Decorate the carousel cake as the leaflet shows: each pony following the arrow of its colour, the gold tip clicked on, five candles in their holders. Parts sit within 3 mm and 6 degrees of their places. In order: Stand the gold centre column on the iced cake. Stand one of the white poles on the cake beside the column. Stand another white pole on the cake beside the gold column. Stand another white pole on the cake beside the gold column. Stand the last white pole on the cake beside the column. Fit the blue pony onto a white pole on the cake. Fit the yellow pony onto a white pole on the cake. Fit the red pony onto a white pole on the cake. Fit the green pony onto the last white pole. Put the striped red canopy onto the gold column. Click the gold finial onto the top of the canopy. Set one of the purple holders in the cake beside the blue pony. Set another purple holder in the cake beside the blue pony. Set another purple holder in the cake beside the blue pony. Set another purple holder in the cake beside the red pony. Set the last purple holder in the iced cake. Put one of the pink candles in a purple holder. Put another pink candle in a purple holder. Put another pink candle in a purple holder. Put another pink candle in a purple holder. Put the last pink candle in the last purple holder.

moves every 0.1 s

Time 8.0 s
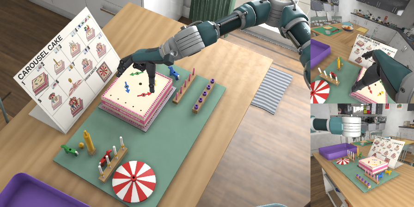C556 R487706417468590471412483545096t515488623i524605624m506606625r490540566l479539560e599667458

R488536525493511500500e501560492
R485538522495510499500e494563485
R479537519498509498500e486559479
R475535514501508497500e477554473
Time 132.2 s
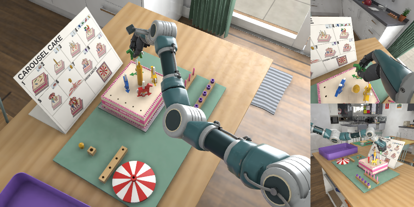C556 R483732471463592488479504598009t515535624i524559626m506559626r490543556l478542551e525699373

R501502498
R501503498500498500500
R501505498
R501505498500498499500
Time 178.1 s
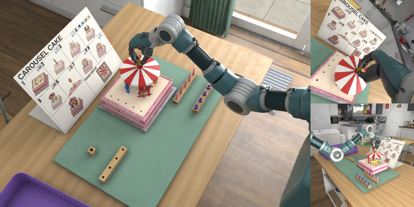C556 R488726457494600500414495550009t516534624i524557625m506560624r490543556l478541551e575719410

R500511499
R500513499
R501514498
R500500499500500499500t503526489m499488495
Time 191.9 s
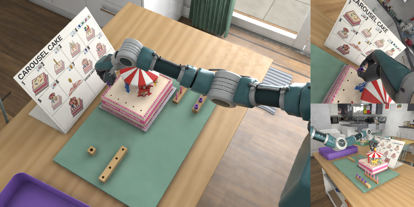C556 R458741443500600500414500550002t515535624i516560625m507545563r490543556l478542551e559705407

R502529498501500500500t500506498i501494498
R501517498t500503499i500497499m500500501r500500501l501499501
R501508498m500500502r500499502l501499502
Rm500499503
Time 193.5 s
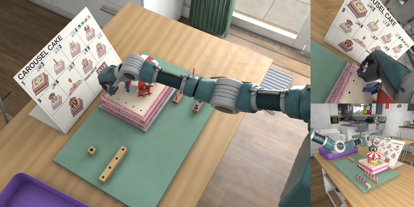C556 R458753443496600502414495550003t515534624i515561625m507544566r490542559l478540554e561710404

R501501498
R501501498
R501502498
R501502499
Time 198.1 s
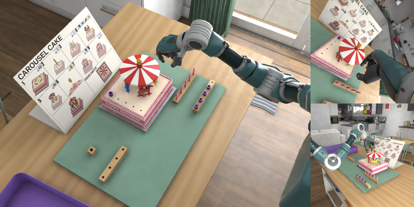C556 R517725454504599511414498551014t515526625i515567626m506543574r490540566l478539560e605722424

R556511509502500497500
R555513509503499497500
R553516508503499497500
R550523508502500497500
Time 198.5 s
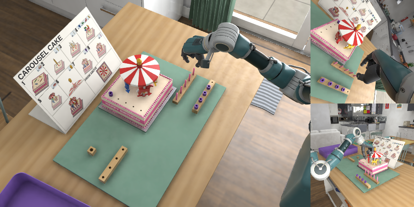C556 R540731459507599516413499550014t515526625i515567626m506543574r490540566l479539560e628723424

R545532507502500497500
R537541505
R527548503501500499500
R517550501501500499500
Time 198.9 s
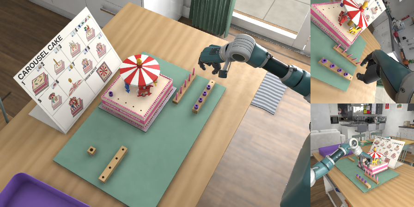C556 R555747462510598517413500550014t515526625i515567626m506543574r490540566l479539560e646725416

R509548500
R503540499
R501530498
R501518498
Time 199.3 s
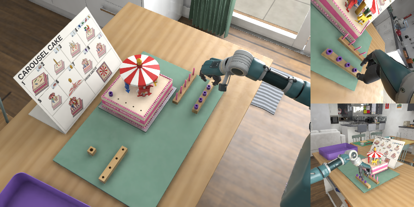C556 R557764462511598518413500550014t515526625i515567626m506543574r490540566l479539560e649728410

R501508498
hold
R500499499
hold
R500502499
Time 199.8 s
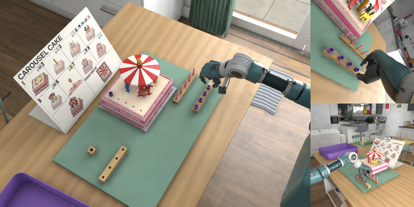C556 R557766462510598518413500550014t515526625i515567626m506543574r490540566l479539560e649729409

R500507498
R500511498
R500511499
R500507499
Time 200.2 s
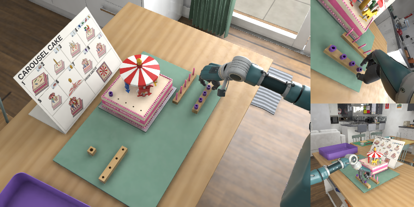C556 R557770462511598518413500550014t515526625i515567626m506543574r490540566l479539560e648730408

R500503498
hold
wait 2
Rt500506500i500494500
hold
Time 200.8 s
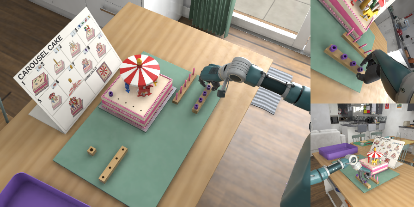C556 R557771462510598518413500550012t515527625i515566626m506543574r490540566l479539560e648730407

Rt500506500i500493500
Rt500506500i501493500
Rt500505500i501493500
Rt501503499i501495499
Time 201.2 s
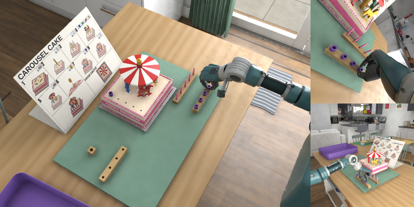C556 R557771462510598518413500550004t515533625i515560627m506543574r490540566l479539560e648730407

Rt501507497i501492496m500500498r500500498l500501498
Rt501512496i502488495m500500497r500500497l501500497
Rt501512496m500500497l501501497
Rt500508498i501492498m500500497r500500497l501501497
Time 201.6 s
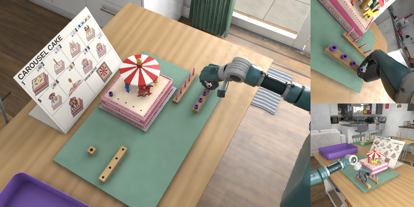C556 R557771462510598518413500550003t515533624i516559625m506543572r490540563l479539557e648730407

Rt500505499i500495499m500500497r500500497
Rm500500497l500500498
Ri501494498m500500497r500501498l500501498
R500492499
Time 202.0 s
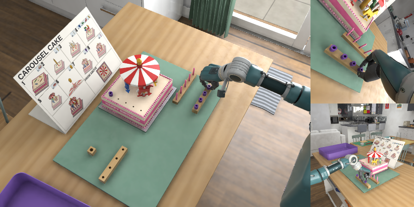C556 R557771462510598518413500550003t515533625i516560626m507544568r490540561l479540554e648730407

R500480499
R498465499
R496454498
R490448497500498500500
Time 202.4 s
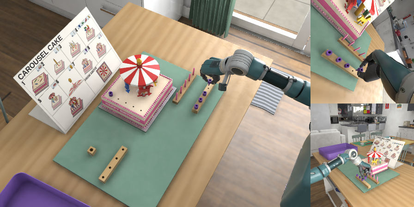C556 R557759462510598518413500550004t515533625i516559626m507544567r490541560l479541554e648727411

R482449495500497500500
R473454492500496500500t501506498
R464461489500495500500
R458469488500493500500i501495498
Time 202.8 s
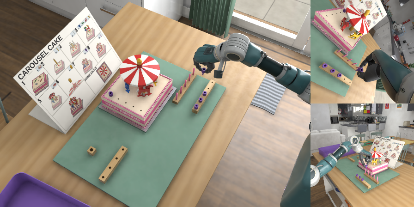C556 R546740459509598519411500545003t515533624i516559626m507544567r490541560l479541554e637724421

R453476487500492500500
R450482486500492500500
R449486486500491500500
R449488485500491501500
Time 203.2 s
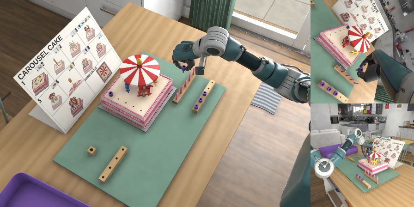C556 R526732454508598520406501534003t515533624i516559625m507544567r490541560l479541554e617722425

R449488485500491501500
R448488485500492501500t501507498i501493498m500501499r499501499
R448487486500492501500t501508498i501492498m500501498r499501498l500500499
R449487486500492501500t501509497i501491497m500500497l500500498
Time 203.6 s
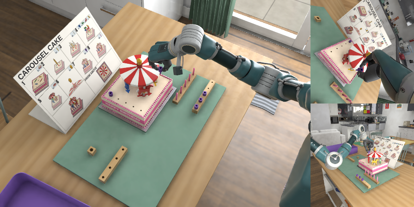C556 R504727448505598520403500522003t515533624i516559625m507544566r490542559l479541553e597718425

R449488486500491501500t501510497i501490497m500500497r500501498
R449490485501491501500t502512497i502489497r500501498l500501498
R449494485501491501500
R452502486500492501500i502489496m500501499
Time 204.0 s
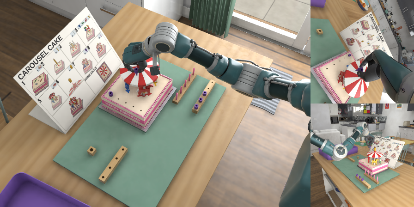C556 R483723443502598521400500510002t515534624i516559626m507544563r490543557l478542551e579711421

R458514488500493501500t501510497i501488496
R467527490500494501500
R477539492501496500500
R486545495501498501500
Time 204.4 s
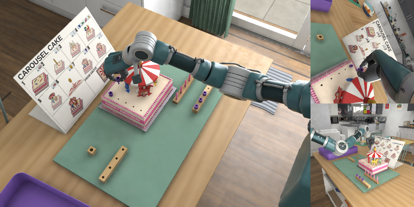C556 R467732439500598521400500501003t515534624i516559626m507545563r490543556l478542551e569709415

R495545497500499501500
R500539498
R502529499t501509497i501491497r500501499
R501517498t501506498i501494498
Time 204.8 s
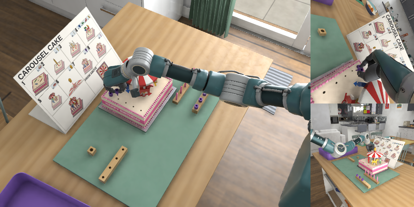C556 R466748438500598521400500500003t515534624i516559626m507545563r490543556l478542551e570713412

R501508498t501505499i501495499m500499502r500500501l501499501
Rm500499503r500499502l501499502
R501499499r500499503
Rm500500502r500499502l500499502
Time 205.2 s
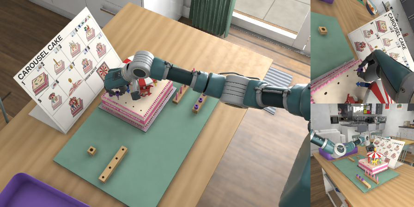C556 R466751438499598521400499501003t516533625i516559626m507544565r490542558l479541553e570714411

hold
hold
R500500499
R500502499501500501500
R500504498
